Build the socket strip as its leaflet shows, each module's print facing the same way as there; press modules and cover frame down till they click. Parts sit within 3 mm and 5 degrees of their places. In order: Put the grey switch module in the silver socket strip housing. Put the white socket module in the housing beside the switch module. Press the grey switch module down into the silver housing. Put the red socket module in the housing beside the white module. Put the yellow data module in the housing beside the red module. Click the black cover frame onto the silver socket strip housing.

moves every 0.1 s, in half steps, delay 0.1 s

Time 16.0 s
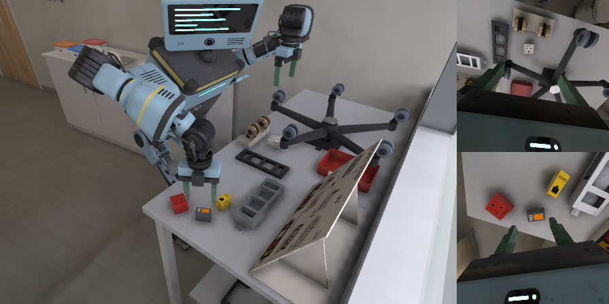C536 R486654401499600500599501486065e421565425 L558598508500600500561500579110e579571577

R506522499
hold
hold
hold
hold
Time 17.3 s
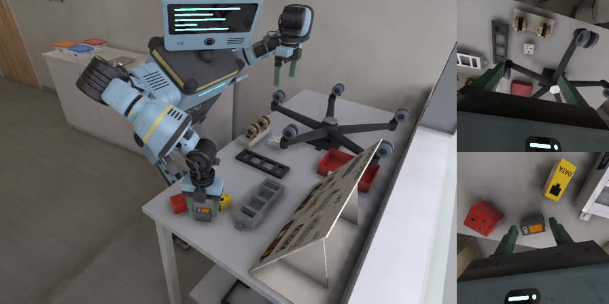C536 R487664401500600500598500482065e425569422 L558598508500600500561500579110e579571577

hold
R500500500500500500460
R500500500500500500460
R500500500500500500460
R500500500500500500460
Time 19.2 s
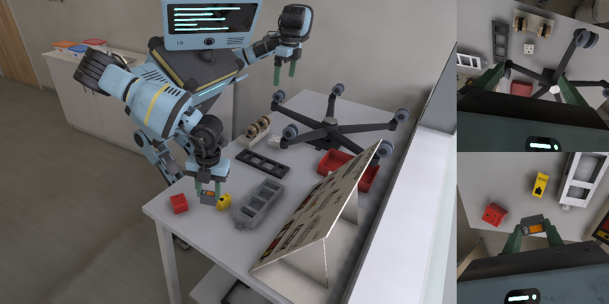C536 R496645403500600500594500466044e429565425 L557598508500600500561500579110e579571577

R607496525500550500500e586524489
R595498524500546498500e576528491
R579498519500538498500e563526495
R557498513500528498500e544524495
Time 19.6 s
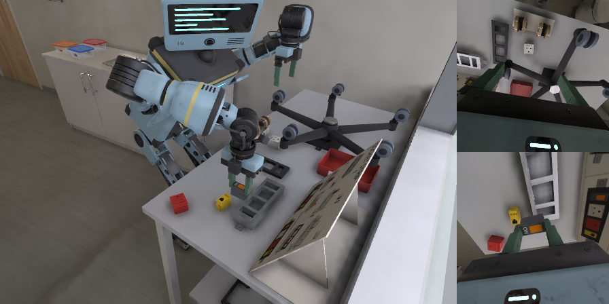C536 R518644408500600500576500435044e447570423 L558598508500600500561500579110e579571577

R537500507500518498500e528520495
R517502504e514512497
Re504502499
hold
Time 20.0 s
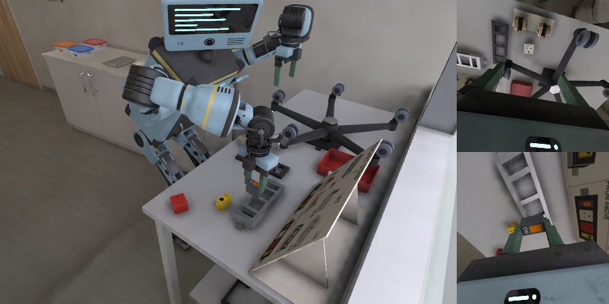C536 R525644409500600500568500427044e451573422 L558598508500600500561500579110e579571577

R500500498
B499500501
B496501511
B491502528
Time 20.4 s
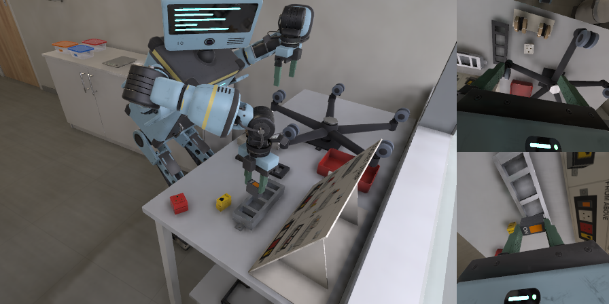C536 R525644410500600500568500427044e452573423 L558598508500600500560500580110e578571579

R501496504498502500500 B486503544
R499496504 B483504551
B484504547
B489503533
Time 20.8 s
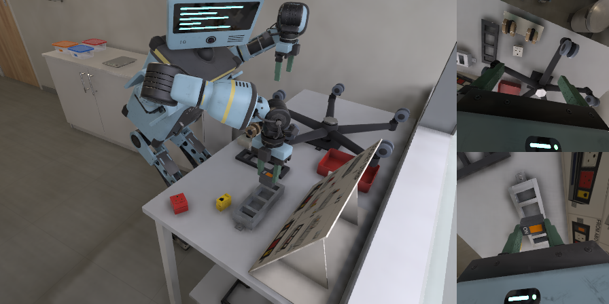C536 R540644426500600499577500436044e466572429 L559598528500600500549500587110e569571601

B495501514
hold
hold
hold
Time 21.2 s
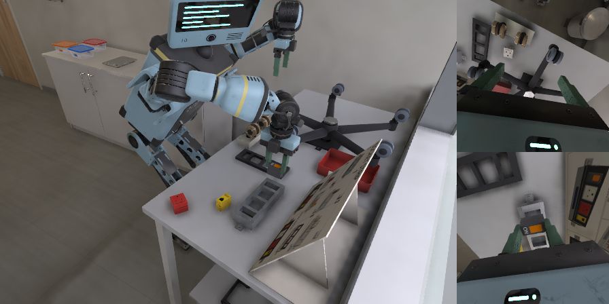C536 R544644431500600500579500439044e468572431 L559598533500600500546500589110e567571605

hold
hold
hold
R496518501e500516490
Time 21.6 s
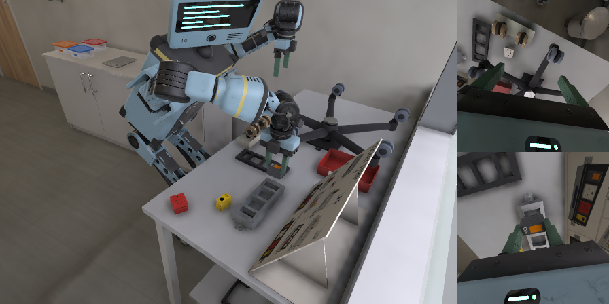C536 R544644431500600500579500439044e468572430 L559598533500600500546500589110e567571605

R495536503500500502500e500532482
R496538501e500530484
R498528500e501522489
R500514500
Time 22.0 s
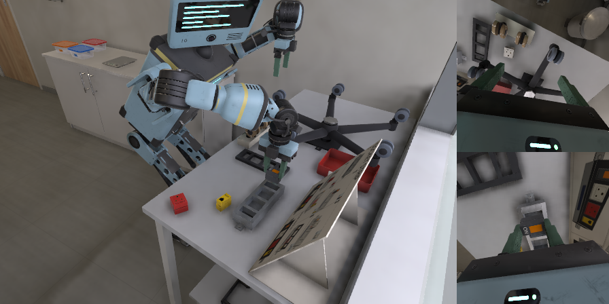C536 R543651431499600500579501439044e468578427 L559598533500600500546500589110e567571605

R500504500
hold
hold
hold
R500506500
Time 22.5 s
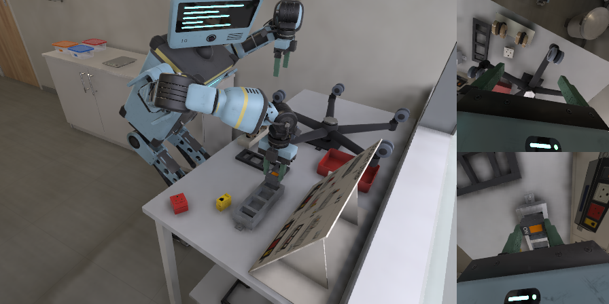C536 R543652431499600500579500439044e468579427 L559598533500600500546500589110e567571605

R501510498e500514494
R501516498e500522490
R500518498e498520490
R498520500
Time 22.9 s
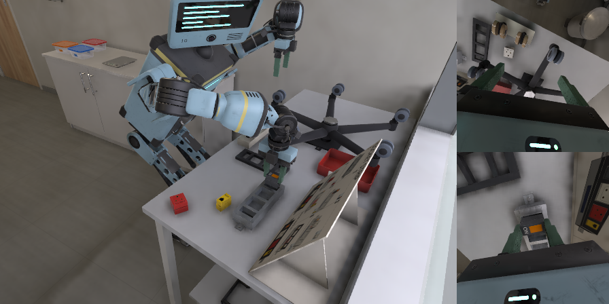C536 R543655431499600500579501439044e468582426 L559598533500600500546500589110e567571605

R500518500
R500520502
R500520502
R500522502
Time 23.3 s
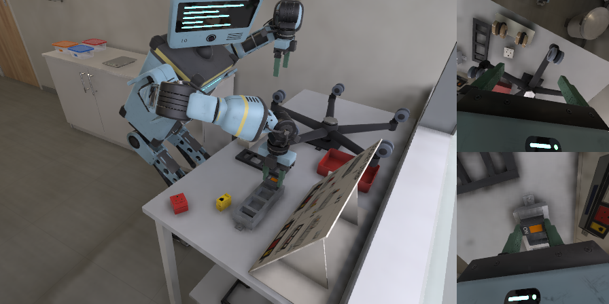C536 R543659431499600499579500439044e469584425 L558598533500600500546500589110e567571605

R500524502502500500500
R500526502
R500530502
R500526502
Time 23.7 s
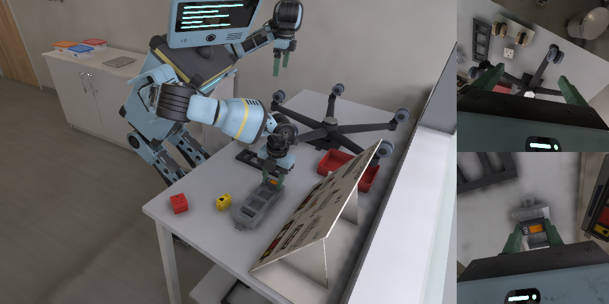C536 R543661431500600500579500439044e469585425 L558598533500600500546500589110e567571605

hold
R500512502
R500506502
R500504502
hold
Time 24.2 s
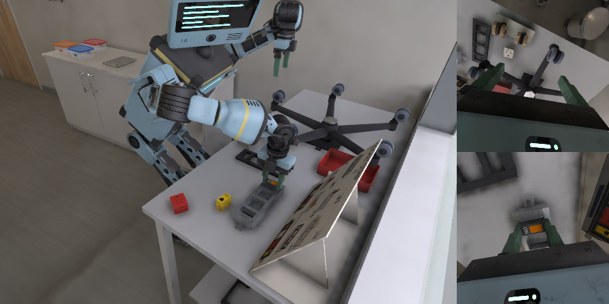C536 R543661431499600500579501439044e469585425 L559598533500600500546500589110e567571605

hold
R500500500500500500500
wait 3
R500502500500500500521 L499526486500500500460
R500502502 L499556469500502500460
L497582455500502500460
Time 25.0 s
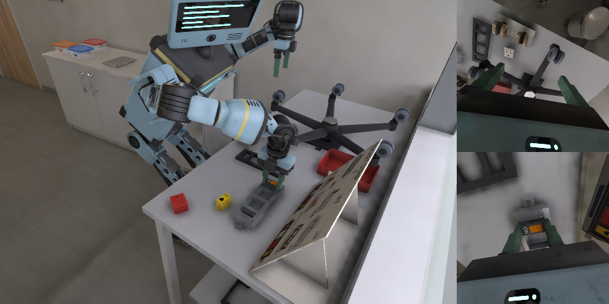C536 R543661431499600500579501439053e469585425 L558602531500600500546500589099e568574603

R502498500500500498500 L497596447500502500473e513536462
R501492498 L496606443e512540458
R500484498 L494606444498502500500e511546454
R495468495 L494606444498504500500e508548449
